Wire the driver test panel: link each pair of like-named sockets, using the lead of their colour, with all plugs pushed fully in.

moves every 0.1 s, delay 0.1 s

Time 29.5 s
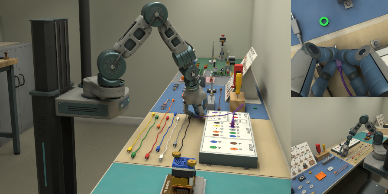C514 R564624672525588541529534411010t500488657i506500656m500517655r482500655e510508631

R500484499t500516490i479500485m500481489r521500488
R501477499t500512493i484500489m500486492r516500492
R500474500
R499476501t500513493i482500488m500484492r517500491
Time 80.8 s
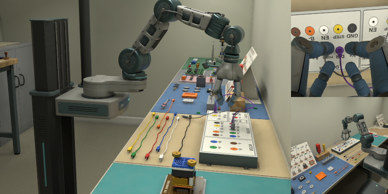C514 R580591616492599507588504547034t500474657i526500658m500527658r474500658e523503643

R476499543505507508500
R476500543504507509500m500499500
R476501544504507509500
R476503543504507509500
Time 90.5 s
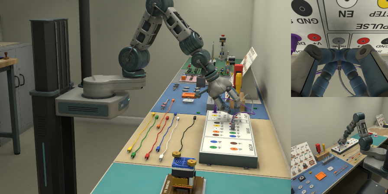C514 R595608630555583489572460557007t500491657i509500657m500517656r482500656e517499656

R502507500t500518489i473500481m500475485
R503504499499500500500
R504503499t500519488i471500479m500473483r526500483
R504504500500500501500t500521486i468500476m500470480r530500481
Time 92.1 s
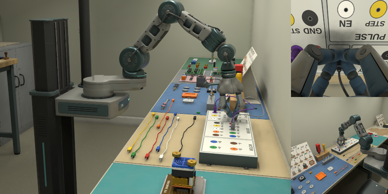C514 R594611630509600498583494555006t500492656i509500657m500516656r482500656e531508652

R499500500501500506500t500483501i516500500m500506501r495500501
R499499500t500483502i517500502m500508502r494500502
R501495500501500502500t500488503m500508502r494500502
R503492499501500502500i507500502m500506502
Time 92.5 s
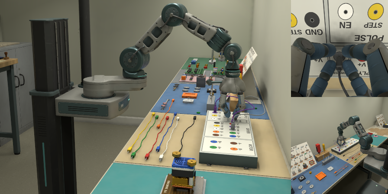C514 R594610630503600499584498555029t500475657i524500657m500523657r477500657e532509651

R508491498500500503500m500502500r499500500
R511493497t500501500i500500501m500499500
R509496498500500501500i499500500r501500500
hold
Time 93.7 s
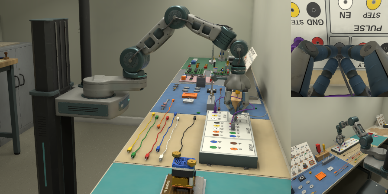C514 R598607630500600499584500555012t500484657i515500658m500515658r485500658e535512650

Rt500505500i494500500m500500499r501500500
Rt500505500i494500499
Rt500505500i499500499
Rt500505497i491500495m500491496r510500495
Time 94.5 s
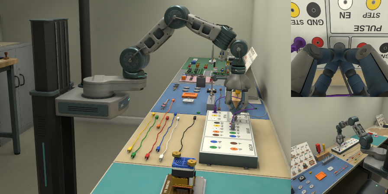C514 R598607630500600499584500555002t500491656i509500657m500512657r487500658e535511650

Ri489500494m500488494r513500493
Rt500506497i488500493m500487493r514500492
R500502499t500507497i487500493m500486493r515500492
Rt500508496i485500492m500485492r516500491
Rt500508495i484500491m500484491r517500490
R500503500t500509495i483500490m500483490r518500490
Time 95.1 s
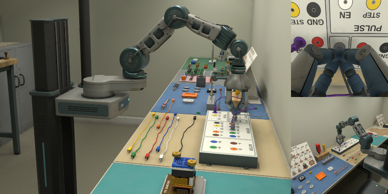C514 R598607630500600499584500555001t500491656i508500657m500511657r488500657e535511650

R500506500t500510494i482500489m500482489r520500489
R500508499t500511494i481500488m500481489r521500488
R500511499t500512493i480500487m500480488r521500487
R500514499t500513492i479500486m500479487r522500486
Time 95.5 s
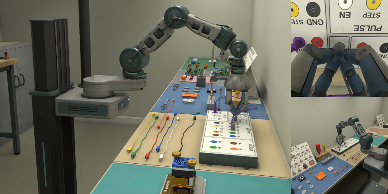C514 R598608630501600499584500555001t500491656i508500657m500511657r489500657e535512650

R500513500t500514492i478500486m500478486r523500485
R500514500i477500485m500477485r524500484
Rt500514491i476500484m500476484r525500483
Rt500515491i475500484m500475484r526500483
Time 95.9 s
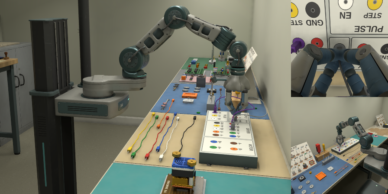C514 R597608630501600499584499555001t500491656i508500656m500511657r489500657e535512650

Rt500516490i474500483m500474483r527500482
Rt500517490i473500482m500473482r528500481
hold
R500510499t500510493i483500488m500482488r519500487
R500507499t500495499i502500497m500500497r500500496
R500504500t500485501i516500501m500513501r487500500
R500500499t500482503i519500502m500516502r485500501
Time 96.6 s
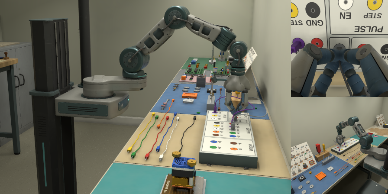C514 R597608630501600499584500555003t500490655i509500655m500512655r488500656e535512650

R500496499i519500503m500517502r484500502
R500492500t500495501i508500501m500508501r493500501
R500487500i502500500m500502500
R500480500t500501500r501500500
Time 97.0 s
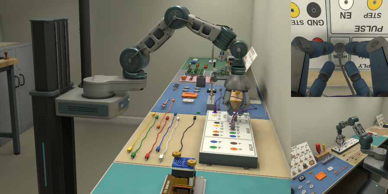C514 R597606630500600499584500555035t500474658i527500657m500527657r473500657e534511650

R498470498500499500500m500498500
R494466495499497501500i499500500e489490504
R485474486497491502500m500499500e487489504
R476487478495486502500
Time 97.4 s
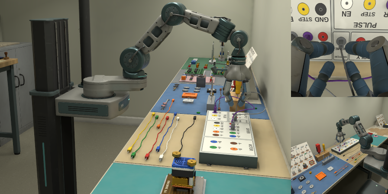C514 R596594628500600498582501558032t500475658i526500657m500526657r474500657e530506651

R470495471495483502500
R467498469494483503500
R466500469494483504500
R466500469494483504500
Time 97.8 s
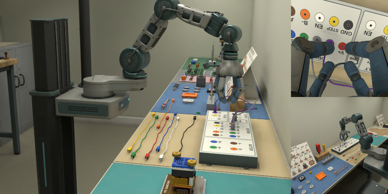C514 R583592615498599490565509576032t500475658i526500657m500526657r474500657e522501649

R466500468494483504500
R467499469494483505500
R468499470494483506500
R467499469494484506500
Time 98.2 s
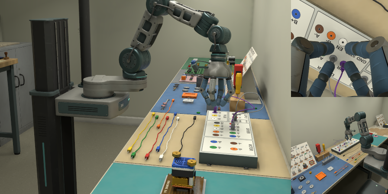C514 R568591602496598481543519588032t500475658i526500657m500526657r474500657e514497647

R467500469495484506500
R468500470495483506500
R468499470495483506500
R468499470495484507500
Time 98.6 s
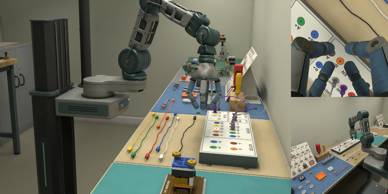C514 R554591588494596472518528594032t500475658i526500657m500526657r474500657e507495644

R467499470495484507500
R468499470495484508500
R468499470495485508500e491499495
R469502470495485508500
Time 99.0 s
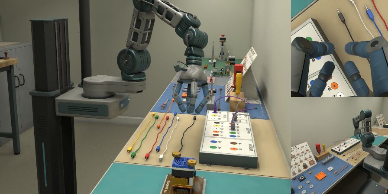C514 R540591575491593464492535593032t500475658i526500657m500526657r474500657e502494641

R469506471495484508500
R468511470495485509500
R470517472496486509500
R474521475496487508500e493501472
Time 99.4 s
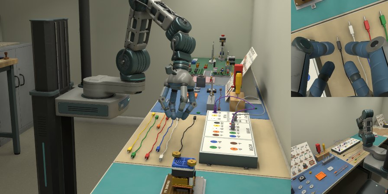C514 R526594561489589455466539586032t500475658i526500657m500526657r474500657e499494635

R478525479496488507500e492502465
R481530483497489507500e500505465
R488530490498492505500e509508472
R495525496499496503500e512508480
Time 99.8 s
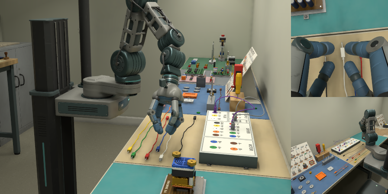C514 R517606553487585449448538577032t500475658i526500657m500526657r474500657e499496621

R498516499
hold
R500501500
hold
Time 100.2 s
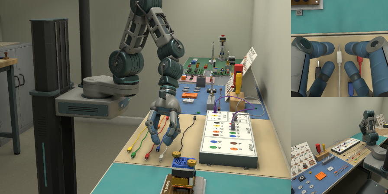C514 R516611552487585449446537575032t500475658i526500657m500526657r474500657e502497618

hold
R500511498500499500500
R499528495
R499533495
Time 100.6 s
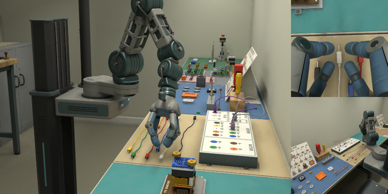C514 R516617551487585448445537575032t500475658i526500657m500526657r474500657e505500613

R500523498t500502500i499500500m500499500
R500512501t500506500i495500500m500495500r504500500
R500506501
R499505500t500506500i495500500m500496501r503500501
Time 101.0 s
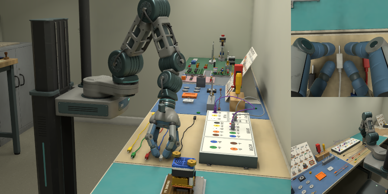C514 R516623551488585448445538575022t500479658i523500657m500520656r479500656e510504609

Rt500506499i495500500m500502501r497500501
Rt500506500i495500500
R499503499500500500500t500505500i495500500r496500501
Rt500505500i495500500
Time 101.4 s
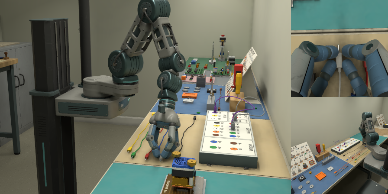C514 R516623551488585448445538575015t500486658i517500657m500519656r479500656e509504609

R500502500t500505500i495500500
Rt500505500i495500500
Rt500505500i495500500
Rt500505500i495500500
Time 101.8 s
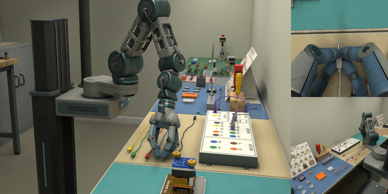C514 R516623551488585448445538575010t500491659i513500659m500519656r479500656e509504609

Ri494500499
R499502500i493500499
Rt500510494i486500492m500491496r508500497
R499502500t500517489i476500484m500481490r518500491
Rt500522485i469500477m500473484r526500485
hold
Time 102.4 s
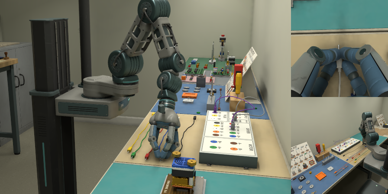C514 R516623550488585448445538575006t500493658i510500658m500518655r481500655e510504609

Ri471500479
R499498501
R499495501
R500487500t500518489i475500483m500480489r518500490
